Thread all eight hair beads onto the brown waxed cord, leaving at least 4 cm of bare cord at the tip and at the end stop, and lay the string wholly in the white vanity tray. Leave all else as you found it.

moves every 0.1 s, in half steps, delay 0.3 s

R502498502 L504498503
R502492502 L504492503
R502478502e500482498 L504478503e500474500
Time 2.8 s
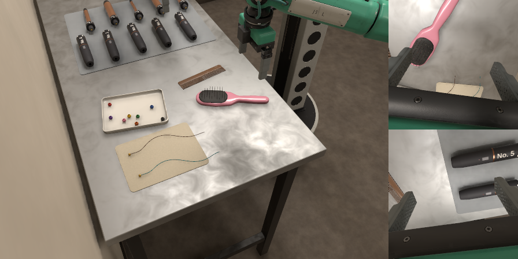C550 R469650518500600500463500593110e452615608 L539652438501600501536500407110e628614421

R501462504e500464498 L504462503e500460500
R501454504e500458498 L504454503e500450500
R501456504e500458498 L504454503e500450500
R502462502e500462498 L502460502e498458500
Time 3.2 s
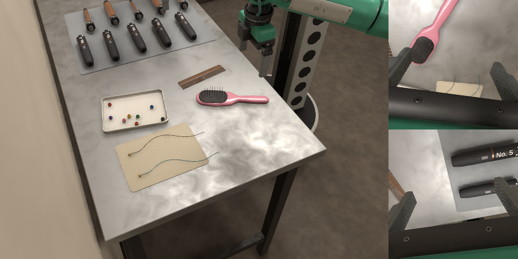C550 R469647518500600500463500593110e452613608 L539649438501600501536500407110e628611421

R502474502e500474498 L502474502e498474500
Le500488500
hold
hold
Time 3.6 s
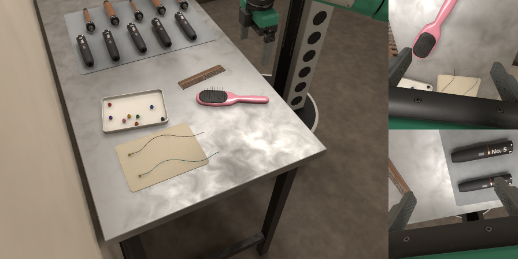C550 R470638518500600500463500593110e452602608 L539640438501600501536500407110e628601421

hold
hold
L504498503 B500504501
B500512502
B500521503
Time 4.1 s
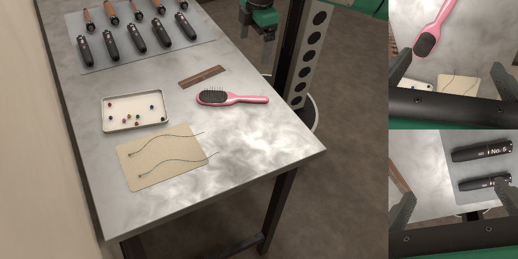C550 R469637518500600500463500593110e452602608 L539640438501600501536500407110e628601421

B500529504
B500537506
B500544507
B500551509
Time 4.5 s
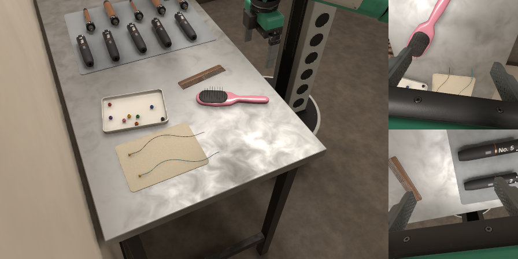C550 R472637512500600500462500593110e454602602 L542639432501600500537500407110e631602416

B500555509
B499560510
B499563510
R502498502 B500565511
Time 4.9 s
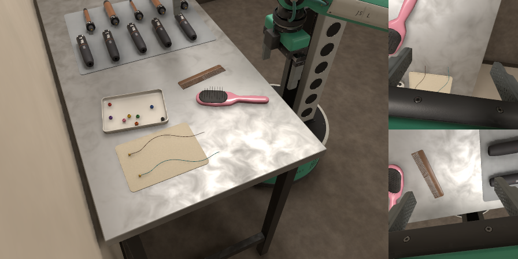C550 R481637489500600500460500592110e460602582 L553639412501600501539500408110e641602400

B500565511
B500566511
B500563510
B499560510
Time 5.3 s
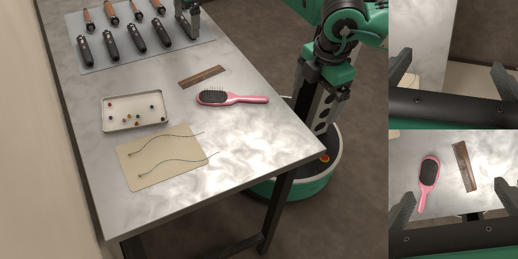C550 R495637460500600500457500590110e471602553 L569640385501600501542500409110e657602376

B499556509
B500550508
B500544508
B500536506
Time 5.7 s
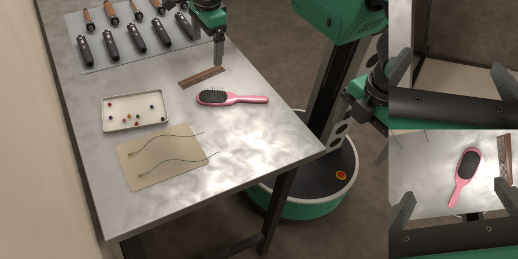C550 R509638431500600500455500589110e482602523 L586640358501600501545500411110e674601352

B500530505
B500521503
B500512502
hold
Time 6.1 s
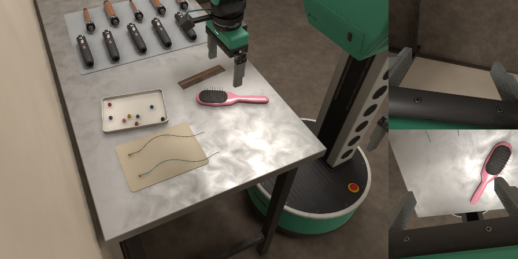C550 R519638413500600500453500588110e491602502 L597640342501600501547500412110e687601336

hold
hold
hold
hold
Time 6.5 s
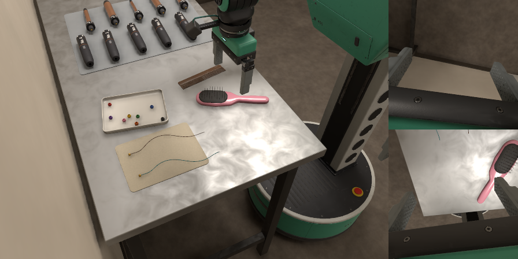C550 R521637409500600500452500588110e493602496 L600640338501600501547500412110e691600331

hold
hold
hold
B502499497
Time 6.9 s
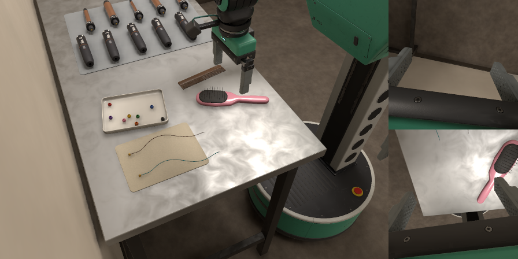C550 R522637408500600500452500588110e494602496 L600640338501600501547500412110e691601331

B510495484
B521490467
B530486454
B531485453
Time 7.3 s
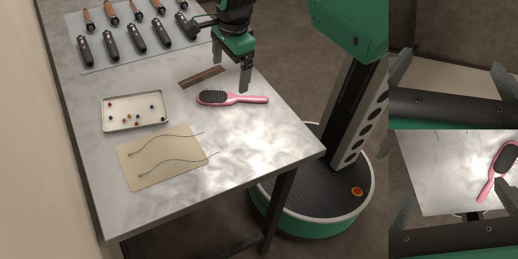C550 R521637410500600500453500588110e493602496 L598639338501600501546500411110e690601331

B526488460
B514494477
hold
hold
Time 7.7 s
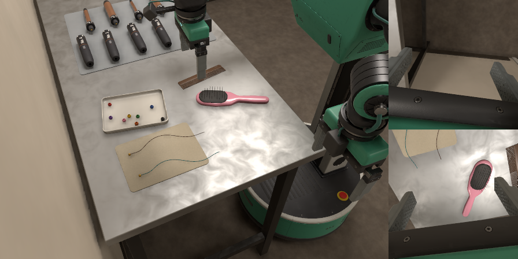C550 R495638425501600500465500594110e483602513 L564640344502600501535500406110e658599325

hold
hold
hold
hold
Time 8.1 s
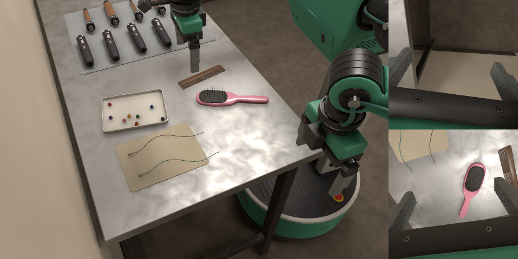C550 R495637428499600500467500594110e481602518 L560639345500600501532501405110e648603323

hold
hold
hold
hold
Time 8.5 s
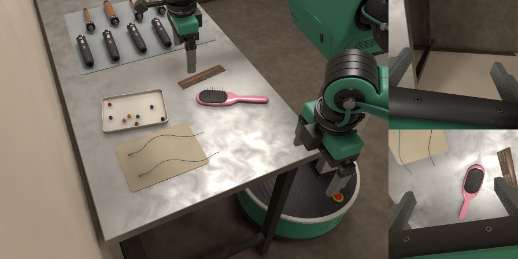C550 R493638428500600500468500595110e481602519 L559640345501600501532500405110e648601323

hold
L499504504506498501500
L493512507514494502500
L484522510524490504500
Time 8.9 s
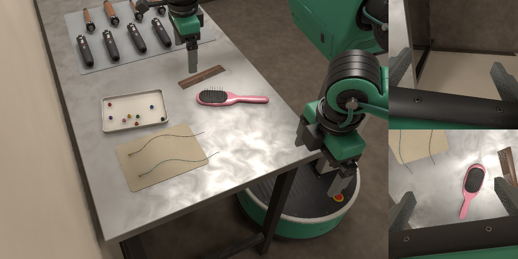C550 R494637428500600500467500595110e481602518 L559640345501600501532500405110e648601323

L475530514531488507500e492554499
L466536521539486509500e487572496
L455540527547484508500e476578498
L444542533554484507500e470582499
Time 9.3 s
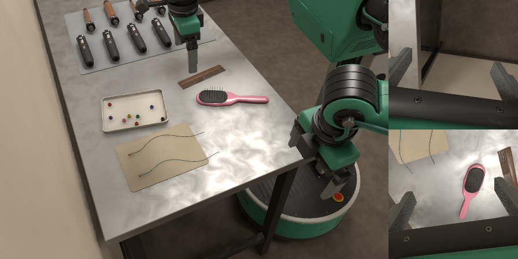C550 R494637428500600500467500595110e481602518 L556643346498599514537514408110e647605323

L432546541558482506500e457596503
L419542547560482504500e442606509
L410538556560482502500e435600513
L404536563561484500500e428592518
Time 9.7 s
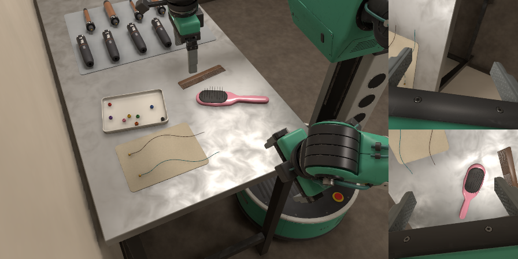C550 R494638428500600500467500595110e481602518 L543654353488584553547552429110e640627323

L399530568559486498500e417588525
L396526574556488495500e410580530
L398522578550490492500e409570534
L402518579546492491500e409558536
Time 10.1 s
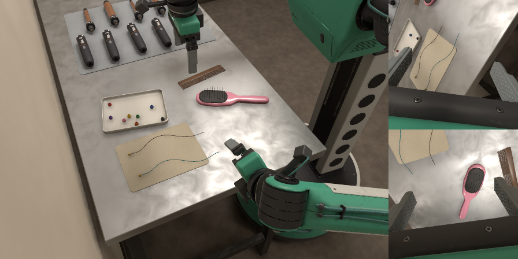C550 R494637428500600500467500595110e481602518 L524661364481556581553575461110e629643325

L410512576538494490500e415544537
L421508572532494489500e423536536
L434506566526496490500e432526531
L446504556520498491500e443518527
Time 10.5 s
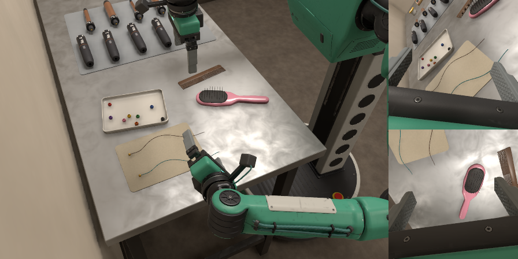C550 R494637428500600500467500595110e481602518 L499666382479521595561579497110e604660334

L461500542513498494500e456512523
L477500527509498495500e473508516
L491500515
L499498506
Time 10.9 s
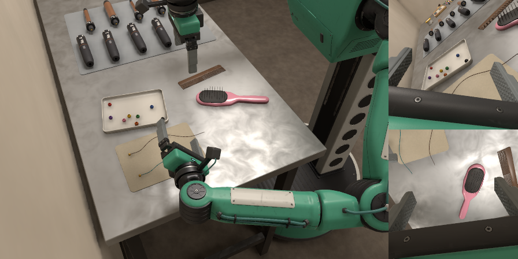C550 R494637428500600500467500595110e481602518 L487667394478507597566574509110e594664338

hold
hold
hold
hold
hold
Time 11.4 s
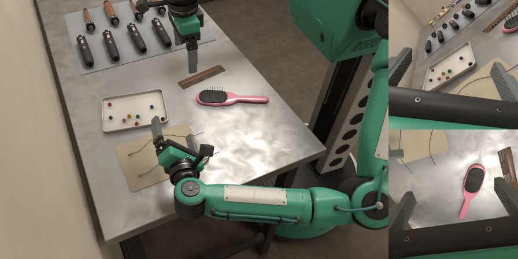C550 R494637428500600500467500595110e481602518 L485668396478505597567573512110e591665340

L501496504
hold
L503496505
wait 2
R509516493500498500460e501496492 L500498502500500500460
R515536482500496500460e505488485 L500498502500500500460
R521556473500494500460 L502498502498500500460
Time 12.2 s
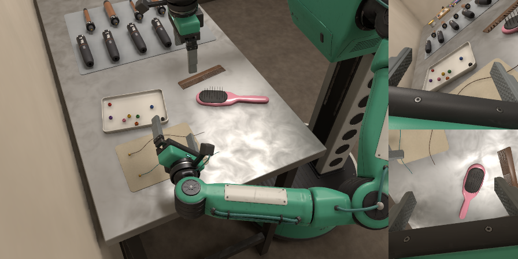C550 R494637428500600500467500595110e481602518 L485667396478505597567573512110e591665340

R523570469500494500460 L502498502498500500473
R525576470498492500462
R523578473498492500500
R520582477500492500500
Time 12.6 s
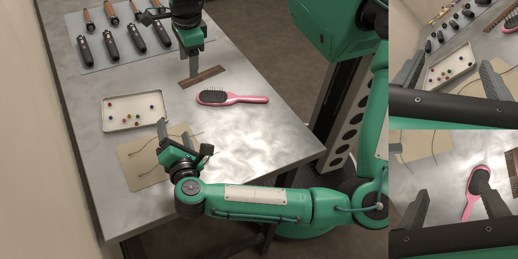C550 R497647423500600500464500593052e482604513 L485667396478506597567573511060e591665340

R517582481500494502500
R515584484498494500500
R512582490498492500500
R509578493500492500500
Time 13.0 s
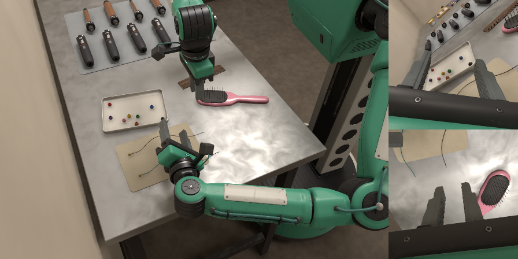C550 R501663417500600500459500591024e483611509 L485667396478506597568573511060e591665340

R505566495500494500500
R502550498
R502534502498498502500
R501516504498498502500
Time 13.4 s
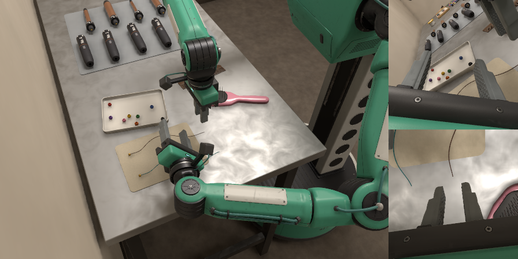C550 R504682414500600500454500589024e485621505 L485667396478506597568573511060e591665340

R502502502
hold
hold
hold
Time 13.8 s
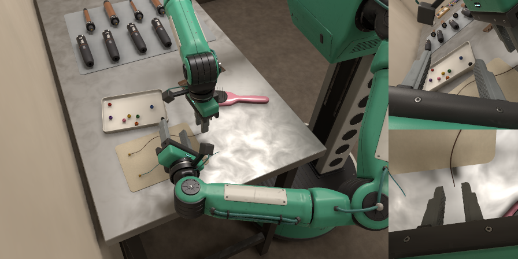C550 R504690414500600500453500588024e485625505 L485667396478506597568573511060e591665340

hold
R501496504
R501496506
hold
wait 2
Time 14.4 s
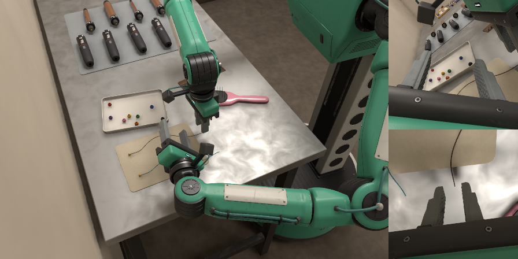C550 R504690414500600500453500588024e485625505 L485667396478506597568573511060e591665340

R502514502500500500488
R502530502500498500500
R502530502
R502520502
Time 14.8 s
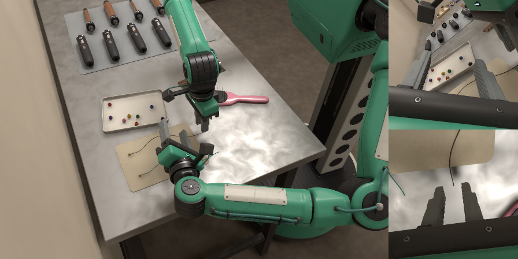C550 R504690414500600500453500588022e485625505 L485667396478506597568573511060e591665340

R502514502
R502508502
R502504502
hold
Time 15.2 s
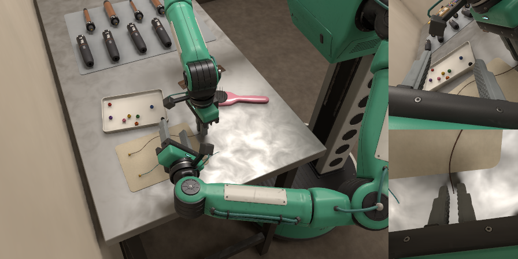C550 R504696414500600500452500588012e486628505 L485667396478506597568573511060e591665340

hold
R502500502
R502498502500500500488
hold
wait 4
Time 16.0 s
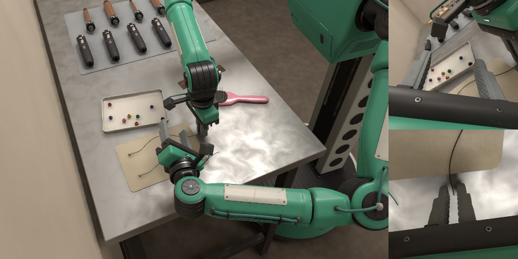C550 R504697414500600500452500588012e486629505 L485667396478506597568573511060e591665340

R502496502
R500484502
R500472500500502498500
R500464500498506489500
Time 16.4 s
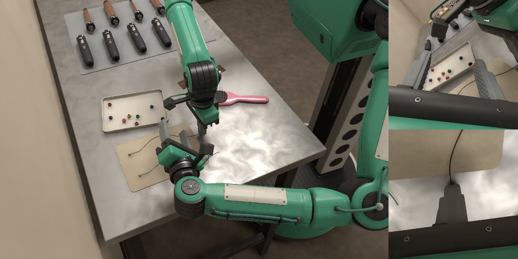C550 R504697414500600500452500588000e486629505 L485667396478506597568573511060e591665340

R498460500493510481500
R494454499492514474500
R492452497491516470500
R491450492491516468500
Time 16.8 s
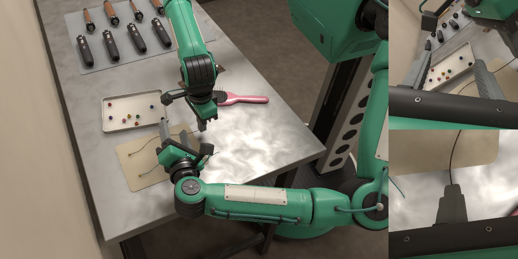C550 R504691413505600499455504589000e485627505 L485667396478506597567573511060e591665340

R491450492491516468500
R491452492491516468500
R487452492489516468500
R486452489489516470500
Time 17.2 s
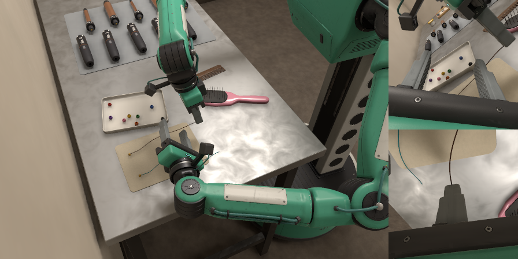C550 R502680412527596490468518593000e484628510 L485667396478506597568573511060e591665340

R488454488491516470500 L501498504
R490458488492514472500 L503498519
R489462490492512474500 L504500535
R491472494495510481500 L506502548
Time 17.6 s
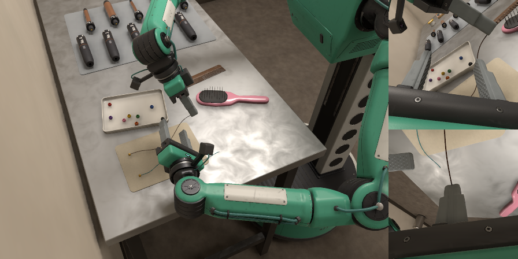C550 R498670409547586479486531594000e484631513 L485667396478506597568573511060e591665340

R494482497496508489500 L508502552
R498490500497504495500 L507502544
L505500531
R502498502 L503498517e495498505
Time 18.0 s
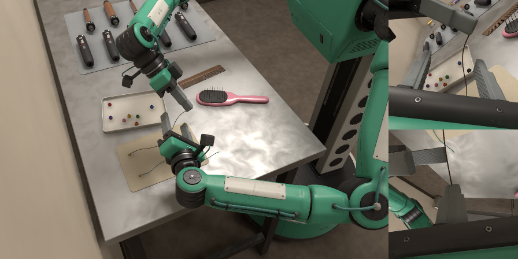C550 R496663407559576471500536593000e484633514 L486668404478506597568573511060e591667341

L501498506e495496503
Le496498501
hold
hold
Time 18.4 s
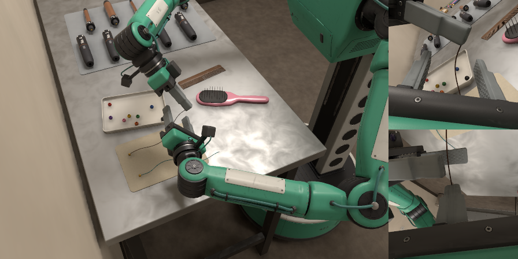C550 R496662407559574470501537593000e484633514 L487668409478506597568573511060e591668342

hold
hold
L504498503503500492464
L504500503505498483500
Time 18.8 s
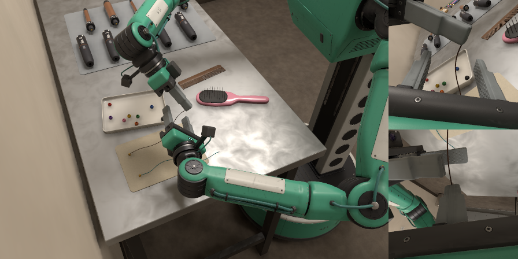C550 R496662407559575470501537593000e484633514 L487668409478506597568573511060e591667342

L504502503506498479500
L504500503503500480500
L502500502502500488500
L502498502
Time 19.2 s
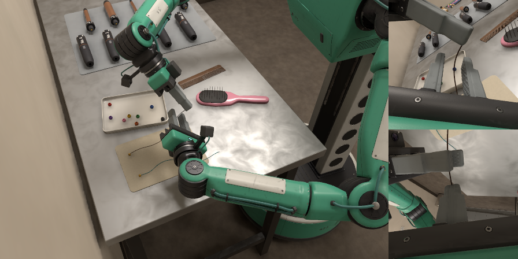C550 R496662407559575470501537593000e484633514 L487668409477505597573567514024e592667342

hold
L502496502500500500476
hold
hold
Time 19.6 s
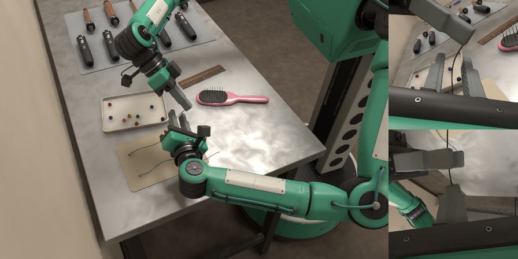C550 R496662407559575470501537593000e484633514 L487669409478505597578561515024e592667341

hold
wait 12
R502498502500500500520
hold
hold
